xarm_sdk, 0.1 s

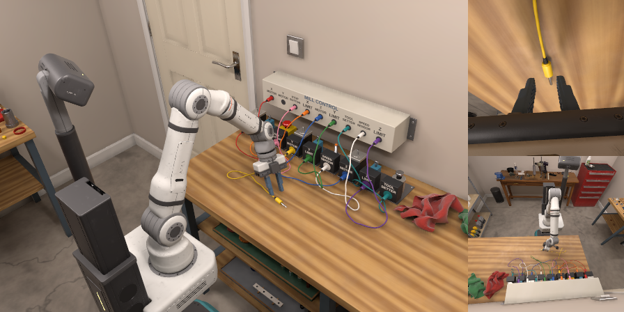R 481 -100 56, -12 -36 -93, 95 -32 0, 30. Base. Camera -434 -910 1110, 54 60 -59, 69 -71 -9
arm.set_servo_cartesian([480.7, -100.1, 55.8, -180.0, 22.0, 71.3])
arm.set_gripper_position(235)
base.move(0.0, 0.0, 0.0)

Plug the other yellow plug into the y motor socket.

arm.set_servo_cartesian([480.8, -101.0, 52.9, -180.0, 22.0, 72.3])
